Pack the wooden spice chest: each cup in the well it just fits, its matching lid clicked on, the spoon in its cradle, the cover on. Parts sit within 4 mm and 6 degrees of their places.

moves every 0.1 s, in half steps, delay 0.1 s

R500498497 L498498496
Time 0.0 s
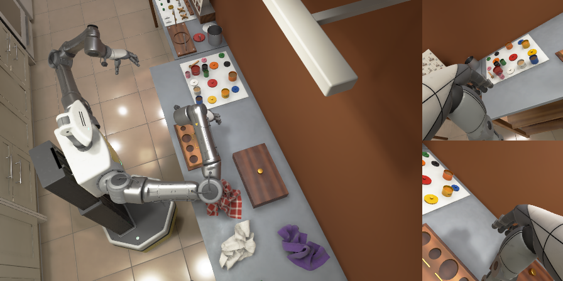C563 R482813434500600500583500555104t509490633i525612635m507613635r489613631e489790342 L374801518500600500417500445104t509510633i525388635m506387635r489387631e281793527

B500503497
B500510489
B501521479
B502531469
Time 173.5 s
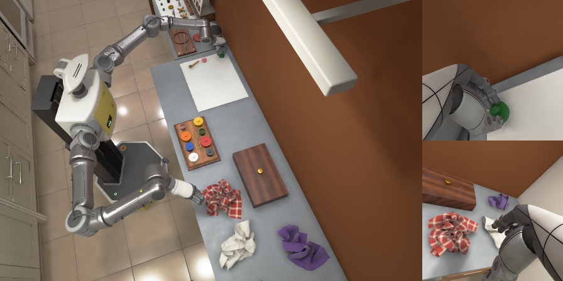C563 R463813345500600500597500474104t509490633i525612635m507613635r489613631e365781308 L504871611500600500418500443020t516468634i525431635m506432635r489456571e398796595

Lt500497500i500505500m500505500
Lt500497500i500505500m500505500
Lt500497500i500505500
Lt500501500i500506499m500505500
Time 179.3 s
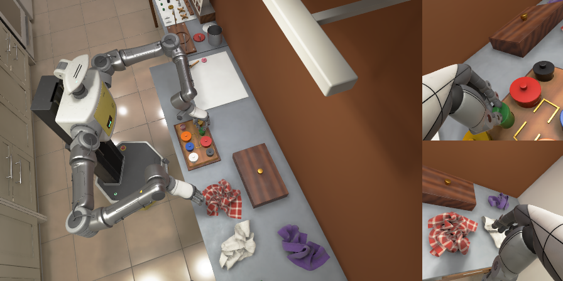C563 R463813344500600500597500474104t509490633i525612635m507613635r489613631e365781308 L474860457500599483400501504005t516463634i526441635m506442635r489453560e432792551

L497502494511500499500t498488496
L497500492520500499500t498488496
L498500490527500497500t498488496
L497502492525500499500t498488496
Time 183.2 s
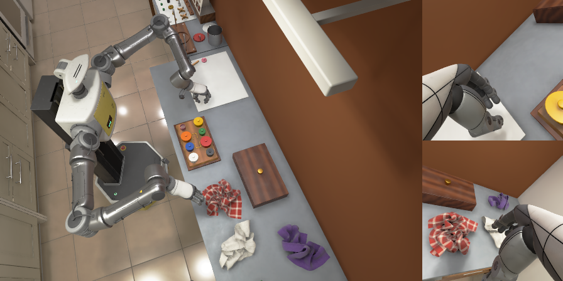C563 R463813344500600500597500474104t509490633i525612635m507613635r489613631e365781308 L473852501501600503401501488021t516468634i525431635m507431635r489457571e417779576

L500500608499488501500
L500498608500488500500
L498498606500490500500
L499498605500490500500
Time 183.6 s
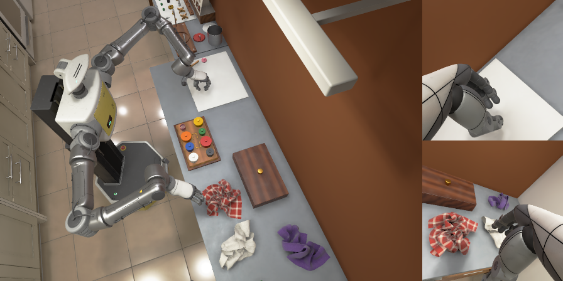C563 R463813344500600500597500474104t509490633i525612635m507613635r489613631e365781308 L473852525501600502402501480021t516468634i525431635m507431635r489457571e403778591

L499498605500488500500e445490537
L499498605500490500500e446488532
L498500606500490500500e446492529
L498500606499488499500e450496525
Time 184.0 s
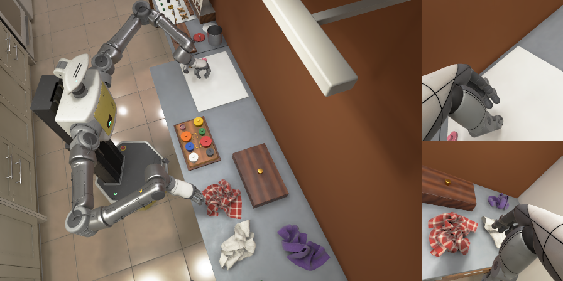C563 R463813344500600500597500474104t509490633i525612635m507613635r489613631e365781308 L473851548500600502404501473021t516468634i525431635m507431635r489457571e389775600

L498498606499488499500e453496522
L498498606500490500500e460498518
L498498606500490500500e462498515
L498498606500488500500e468498511
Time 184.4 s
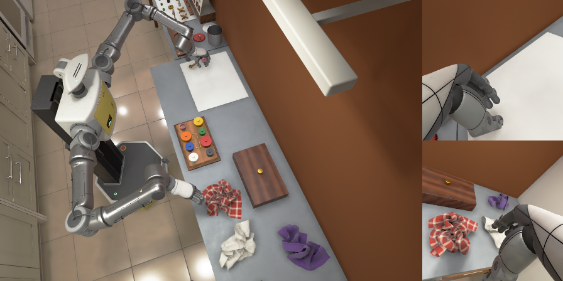C563 R463813345500600500597500474104t509490633i525612635m507613635r489613631e365781308 L473852571500600501406500465021t516468634i525431635m507431635r489457571e378774605

L499498605499488499500e472498510
L500508595499490499500
L498526579500492500500
L497538554500494500500
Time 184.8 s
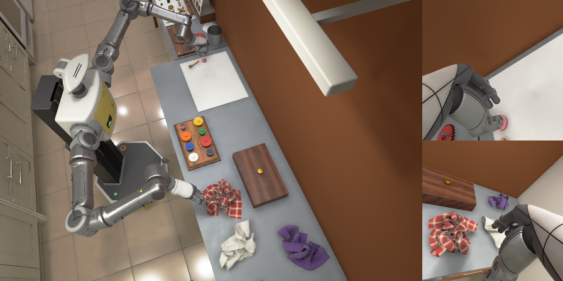C563 R463813345500600500597500474104t509490633i525612635m507613635r489613631e365781308 L473852594500600500410500457021t516468634i525431635m507431635r489457571e371774607

L499542528
L498532509
hold
hold
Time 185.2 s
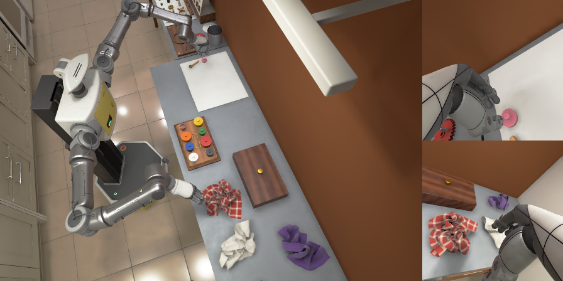C563 R464813345500600500597500474104t509490633i525612635m507613635r489613631e365781308 L473861602499600500411499455021t516468634i525431635m507431635r489457571e371777608

hold
L499498499
hold
L500498497
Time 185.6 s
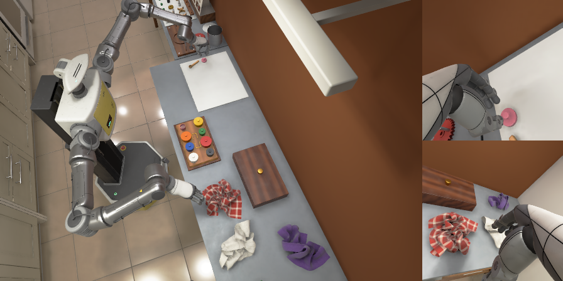C563 R463813345500600500597500474104t509490633i525612635m507613635r489613631e365781308 L473861601500600500411500455021t516468634i525431635m507431635r489457571e371777608

L498498496
hold
hold
hold
L499514501
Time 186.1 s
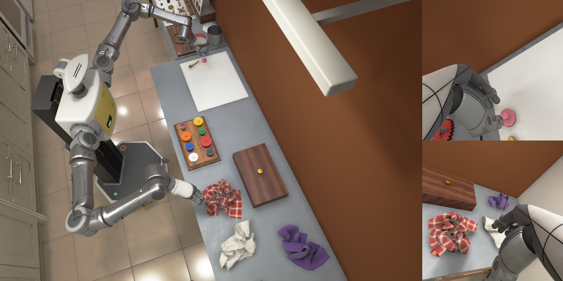C563 R463813345500600500597500474104t509490633i525612635m507613635r489613631e365781308 L473861601500600500411500455021t516468634i525431635m507431635r489457571e372777608

L499530501
L500536500
L500536500
L497530500
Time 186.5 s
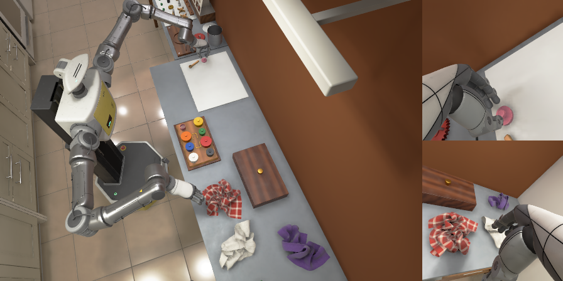C563 R463813345500600500597500474104t509490633i525612635m507613635r489613631e365781308 L473867601499600500411500455021t516468634i525431635m507431635r489457571e373779607

L497518500
L499508499
hold
hold
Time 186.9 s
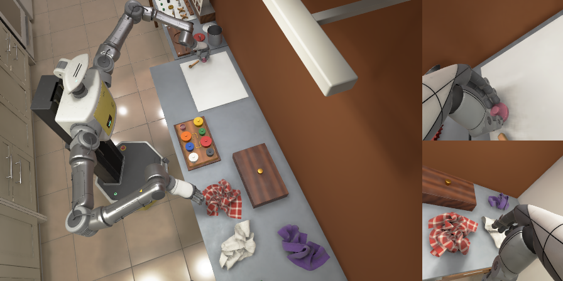C563 R463813345500600500597500474104t509490633i525612635m507613635r489613631e365781308 L473871601500600500411500455021t516468634i525431635m507431635r489457571e375781607

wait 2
Lt500498500i500503500m500503500
L497500500500498500500t501497500i500504500m500504500
Li500504500m500504500
Lt500499500i500505500m500504500
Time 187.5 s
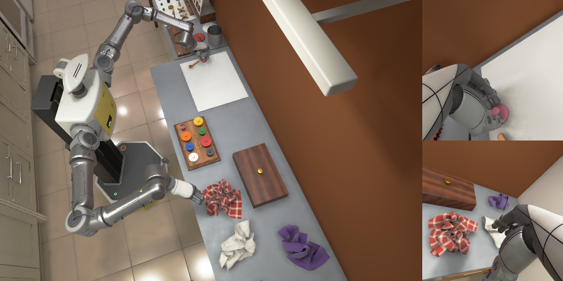C563 R463813345500600500597500474104t509490633i525612635m507613635r489613631e365781308 L473871601500600500411500454017t516466634i525434635m507434635r489457571e375781607

Lt500501500i501500500m500504500
Lm500504500
Lm500504500
Li500499500m500504500
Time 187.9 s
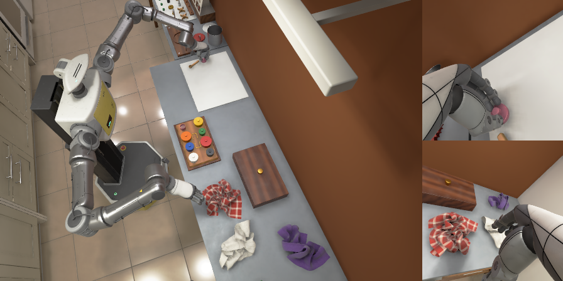C563 R463813345500600500597500474104t509490633i525612635m507613635r489613631e365781308 L473871601500600500411500454015t516467634i526435635m507438635r489457571e375781607

Lm500504501
L499494499m500504501
L499476499t500499500i499501500m500501501
L499452499500502500500t501494499i499503499m500501499
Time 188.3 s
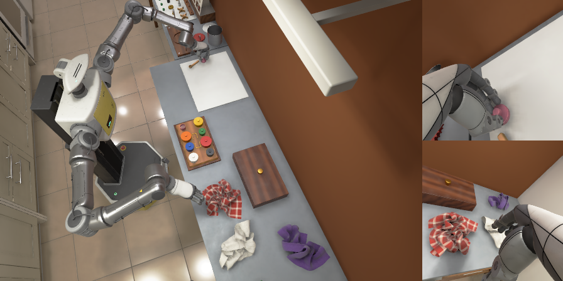C563 R463813345500600500597500474104t509490633i525612635m507613635r489613631e365781308 L473871601499600500411500454013t516468634i526434635m507443636r489457571e375781607

L495426493t501490497i499505498m499502497r500500497
L492412482t500494498i500503499m500501498
L486428450499506499500t500495499i500502500m500502499r500500497
L481454420496510499500t500497500i500502500r500500497
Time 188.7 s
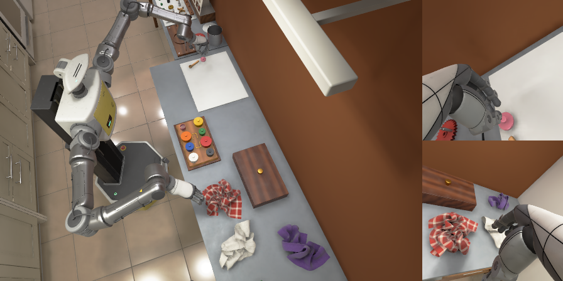C563 R463813345500600500597500474104t509490633i525612635m507613635r489613631e365781308 L472855598500600500411500455003t517460632i525438634m507444633r489457568e371776608

L478478405494512500500t499504502i500499501m500500502r500500503
L477494401494512500500t500501502i500502501m500500502e514492494
L477500398494512500500t500500502
L475498399494512500500t500497501i500504500m500501500
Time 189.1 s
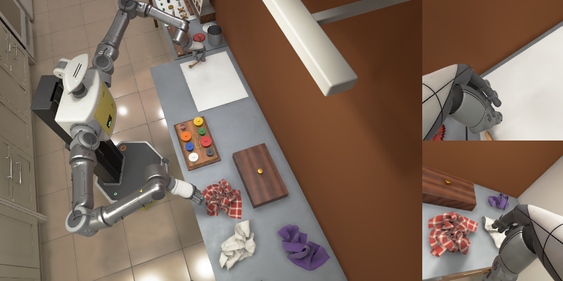C563 R463813345500600500597500474104t509490633i525612635m507613635r489613631e365781308 L468851577501600497407500463004t517462634i525439635m507444635r489457570e370773607

L476498405494510500500t501495500i500505500
L485498443t501494500i500505500
L495500482t500495498i500502499m500502499
Lt501490497i499504498m500505498r500500498
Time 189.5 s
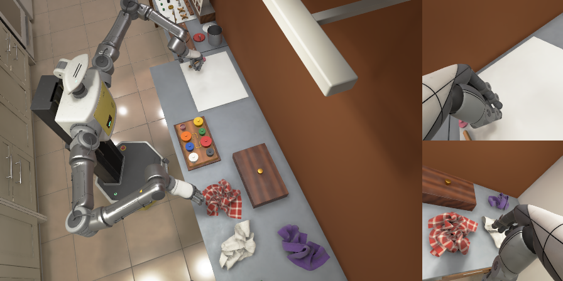C563 R463813344500600500597500474104t509490633i525612635m507613635r489613631e365781308 L465851561501600494405499469000t517456635i525444636m507445635r489457571e373773606

Lt501488496i499505498m499506497r500500497
Lt500495499i500502500m500502499r500500497
L499498516500498500500t500499500i500499500m500498500r500500499
L505498537503496500500t499507500i500493500m500491500r500500501
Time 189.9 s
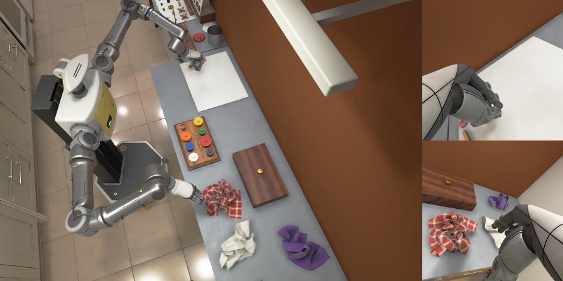C563 R463813345500600500597500474104t509490633i525612635m507613635r489613631e365781308 L465851561501600494405499468000t518454634i526444636m507446635r489457568e373773606

L509498562503494500500t498512500i501489500m500486500r500500503
L512498582503492500500t498513500i500489500m500487500
L514500591503490500500
L514500594504490501500r500500501
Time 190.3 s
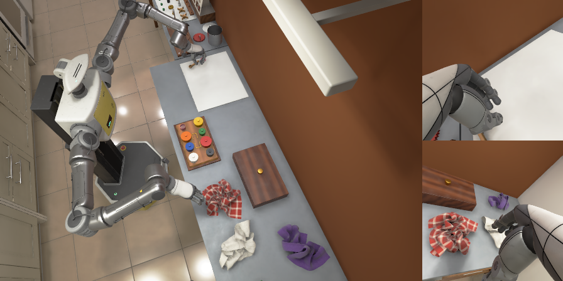C563 R463813344500600500597500474104t509490633i525612635m507613635r489613631e365781308 L467851576500600496407499464017t516466634i526433635m507433635r489457571e370773607

L514500594504490501500
L514502591504490498500
L511516577504492498500
L507534558503494500500
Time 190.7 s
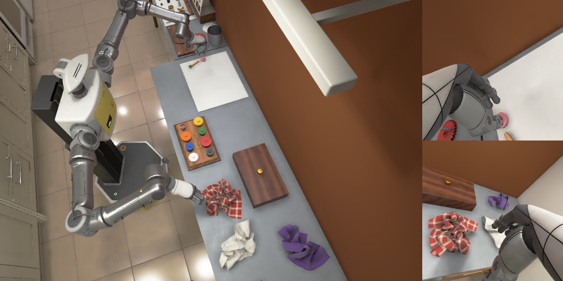C563 R463813345500600500597500474104t509490633i525612635m507613635r489613631e365781308 L471852597500600499410499457021t516468634i526431635m507431635r489457571e368774608

L506540532
L501540514
L497524503
L496508499
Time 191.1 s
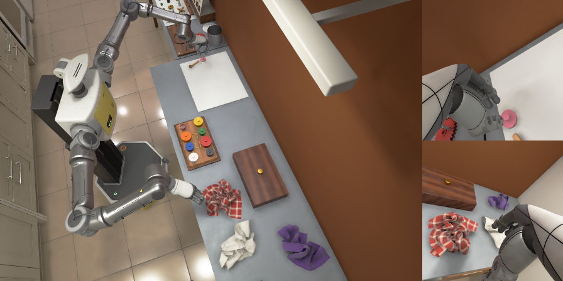C563 R464813345500600500597500474104t509490633i525612635m507613635r489613631e365781308 L472861603499600499411499455021t516468634i526431635m507431635r489457571e370777608

L497498497501500499500
hold
hold
L499514499
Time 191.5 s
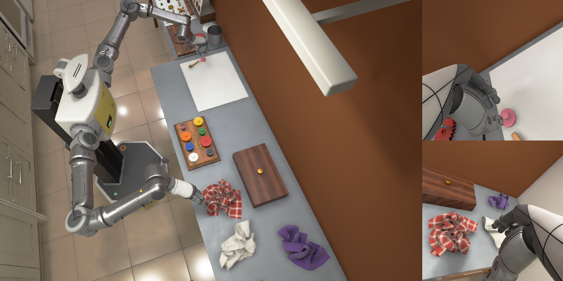C563 R463813345500600500597500474104t509490633i525612635m507613635r489613631e365781308 L472861603500600500411500455021t516468634i526431635m507431635r489457571e370778608

L500528497e521508495
L499536499
L499534499
L497528500
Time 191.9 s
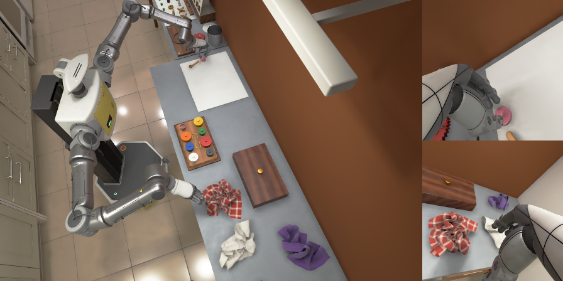C563 R463813345500600500597500474104t509490633i525612635m507613635r489613631e365781308 L472868603500600500411500455021t516468634i526431635m507431635r489457571e372779608

L497518500
L497508500
hold
hold
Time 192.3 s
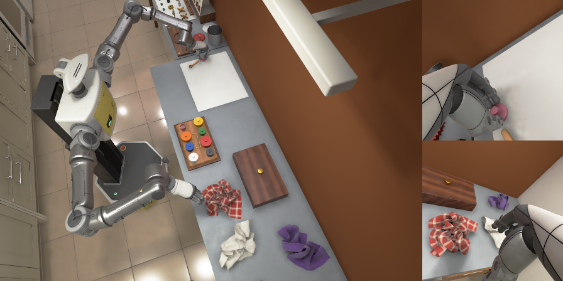C563 R463813345500600500597500474104t509490633i525612635m507613635r489613631e365781308 L472871603500600500411500455021t516468634i526431635m507431635r489457571e373781608

Lm500500501
hold
L497500500
L496500502m500499501
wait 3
L497500500500498500500t500497500i500503500m500504500
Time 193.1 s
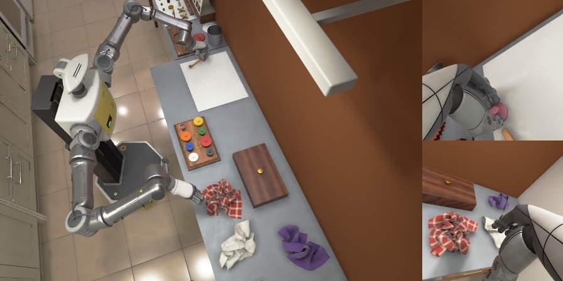C563 R463813344500600500597500474104t509490633i525612635m507613635r489613631e365781308 L472871603500600500411500455021t516468634i526431635m507431635r489457571e373781608

Lt501496500i500505500m500505500
Lt501496500m500506500
Lt501496500i500505500m500505500
Lt500501500i500505500m500505500
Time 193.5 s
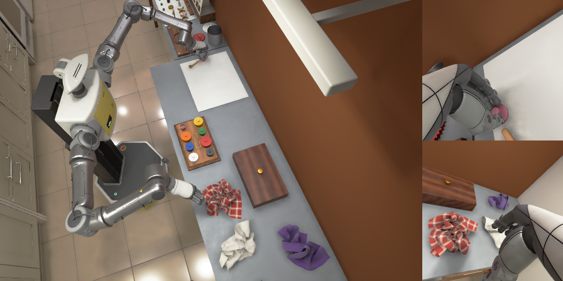C563 R463813345500600500597500474104t509490633i525612635m507613635r489613631e365781308 L472871603500600500411500454014t516465634i526435635m507436635r489457571e373780608

L500502500i500501500m500506500
Lm500506500
Lt500498499i499502499m500501499
Lt501491498i499505499m500501499r500500499
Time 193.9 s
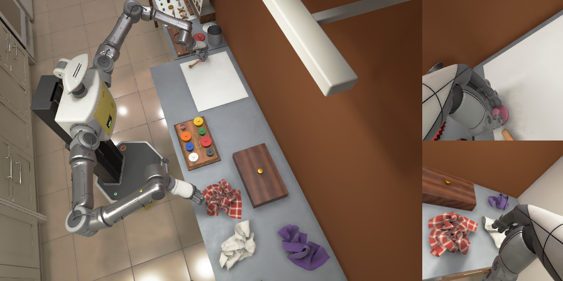C563 R463813344500600500597500474104t509490633i525612635m507613635r489613631e365781308 L472871603500600500411500454012t516468635i526437636m507442636r489457571e373781608

L497498500t501487497i499506498m500502498r500500497
L497478500t501490498i499505499
L499452499t501492498i499506498r500500497
L497424492500502500500t500493498m499506497r500500497
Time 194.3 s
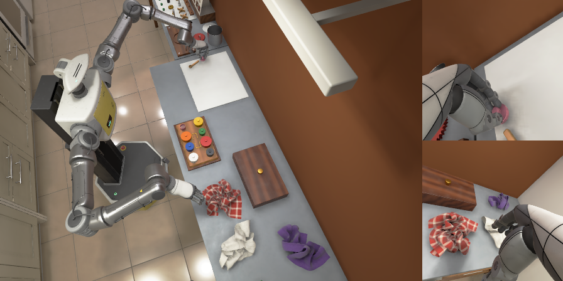C563 R464813345500600500597500474104t509490633i525612635m507613635r489613631e365781308 L472868603500600500411500454007t516464634i525440635m507440635r489457569e372780608

L495410479t500491498r500500497
L488428448497506500500t500490497i499504499m499507497r500500497
L482454419496510499500t501489497r500499497
L480478403496512499500t501488497i499505499m500507497r500499497
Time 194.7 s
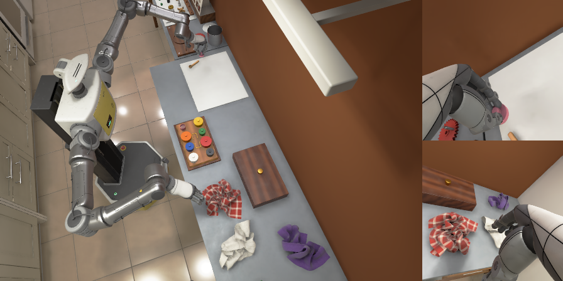C563 R463813345500600500597500474104t509490633i525612635m507613635r489613631e365781308 L470853595501600499410500457007t516464634i525441635m507441635r489457565e368774608

L477494398494512500500t501486496i499506498m500508496r500499497
L477498398494512500500t501486496
L477498398494510500500t500486496r500499498e522498493
L475498396494510500500t500486496e531498490
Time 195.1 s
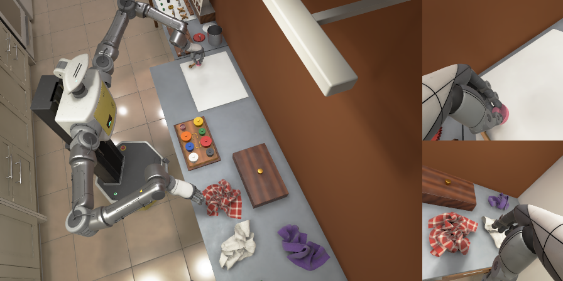C563 R463813345500600500597500474104t509490633i525612635m507613635r489613631e365781308 L466851573501600496406500465006t516463634i525441635m508441635r489455562e368773608

L475500396494512500500t500486495r500499499e535502488
L477500398494512500500t500486495r499499499
L477498398494512500500t500486495
L477498398494512500500t500486496
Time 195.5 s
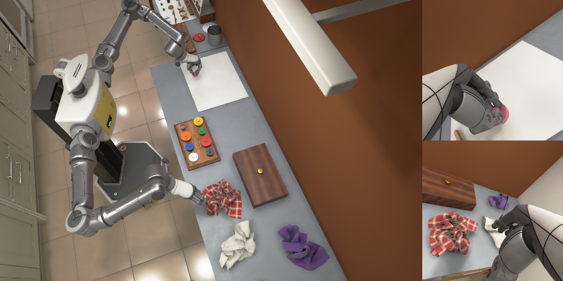C563 R463813344500600500597500474104t509490633i525612635m507613635r489613631e365781308 L461851550501600492404499473006t516463634i525441635m508441635r489454560e375773606

L477500401496512499500t500486496
L475500399496512499500t500486496
L477498398494510500500t500486496
L478498399494510500500t500486496e569508460
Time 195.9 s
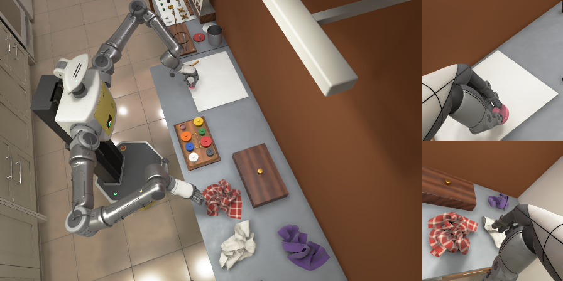C563 R463813344500600500597500474104t509490633i525612635m507613635r489613631e365781308 L457851530501599489402499481006t516463634i525441635m508441635r488454560e386776601

L477500401494512500500t500486495
L475498399494512500500t500486495
L475498399496512499500t500486495
L477500401496512499500t500486496
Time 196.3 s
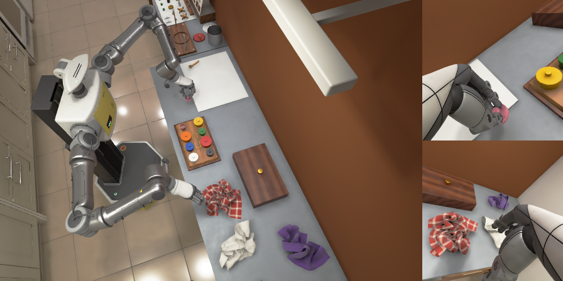C563 R463813344500600500597500474104t509490633i525612635m507613635r489613631e365781308 L452851504500599485400499490006t516463634i525441635m508441635r488454560e400778592

L477498401496512499500t500486496
L475498399496512499500t500486496
L477500401493510499500t500486496
L478506405493510499500t500486496e557516422
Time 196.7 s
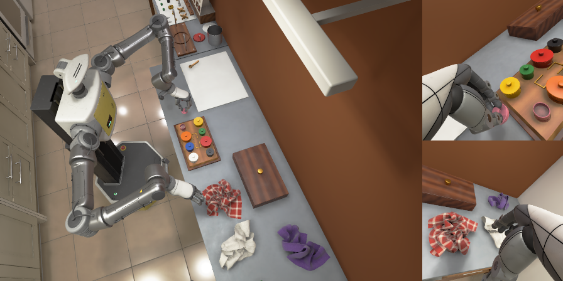C563 R463813344500600500597500474104t509490633i525612635m507613635r489613631e365781308 L447851482499598482400499499006t516463634i525441635m508441635r488454560e416782578

L480512417496510499500t500486495e548518430
L483524447499508499500t500486495i499505498
L492532476t500488497i499504499m499508497
L495522493497500500500t499491497i499503499m499507497
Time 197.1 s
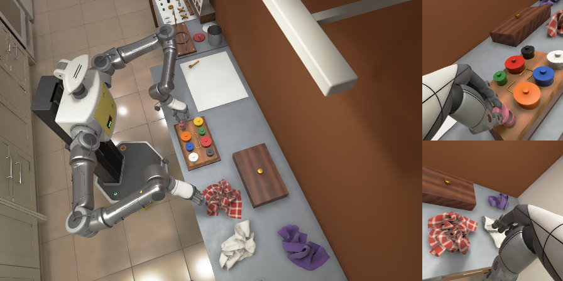C563 R463813344500600500597500474104t509490633i525612635m507613635r489613631e365781308 L444854467499598480400500505006t516463634i525441635m508441635r488454560e426787564

Lt499491497
Lt499490497
Lt499490497m499506497
L499500501t499490497i500503499
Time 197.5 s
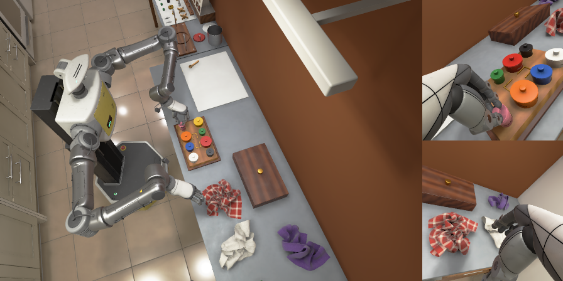C563 R463813344500600500597500474104t509490633i525612635m507613635r489613631e365781308 L444857466499598479400500505006t516464634i525441635m507442635r488454560e427789562

L500506503t499490497
L502512504t499490497
L500512503t499490497
L497508500t499490497
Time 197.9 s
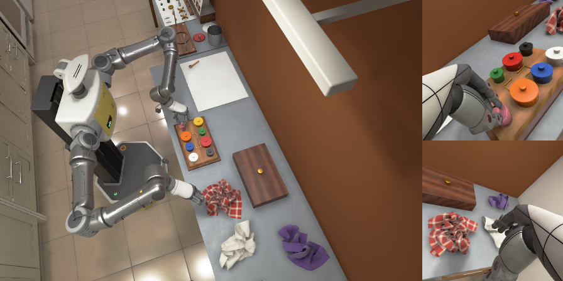C563 R463813344500600500597500474104t509490633i525612635m507613635r489613631e365781308 L444859466499598479400500505006t516464634i526441635m507442635r488454560e427790563

L499504499t499490497
L499502499501500499500t499490497
L497504494507500498500t499489497
L497504492514500499500t499488496i499504498m500506497
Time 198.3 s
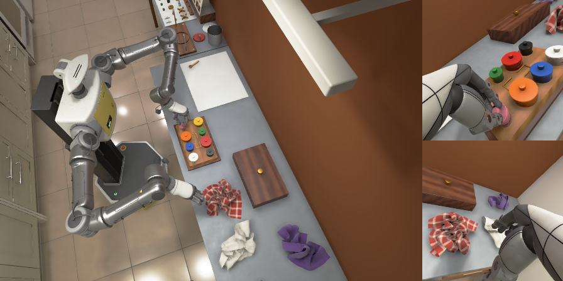C563 R463813344500600500597500474104t509490633i525612635m507613635r489613631e365781308 L445860465499598480400500505006t516464634i526441635m507442635r488454560e428791562

L497504492524500500500t499486496
L497504489528500499500t499485496
L498506493521500498500t499485495m499506498
L497510500511500499500t499485495
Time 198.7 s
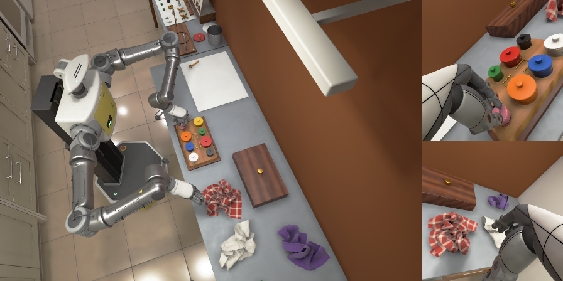C563 R463813344500600500597500474104t509490633i525612635m507613635r489613631e365781308 L444861464500600497400500505006t516464634i526442634m507442634r488454560e432788551

L497514503t499485495
L499516504t499485495
L499520504t499484496i499502500
L497522506t502484495i499504499
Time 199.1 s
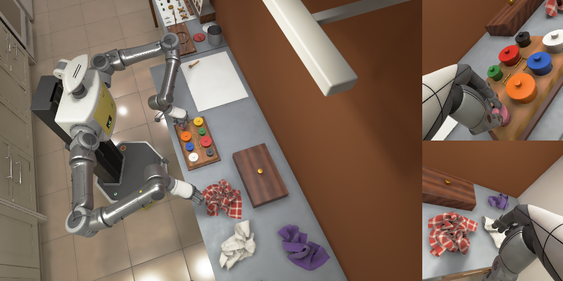C563 R463813344500600500597500474104t509490633i525612635m507613635r489613631e365781308 L444861463501600500400501505006t516465634i525443634m506443633r488454560e433788548

L497524506t502483495
L499518504t501485495
L497508503t501485495
L497500503t501486495
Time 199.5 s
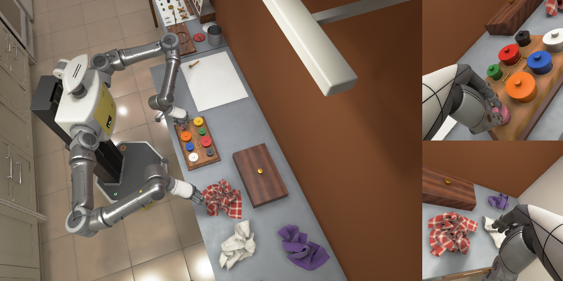C563 R463813344500600500597500474104t509490633i525612635m507613635r489613631e366781308 L444862464500600500400500505005t516463634i526442635m506442635r488454560e433788548

L497498503t501486496
Lt501486496
Lt501486496
Lt501486496
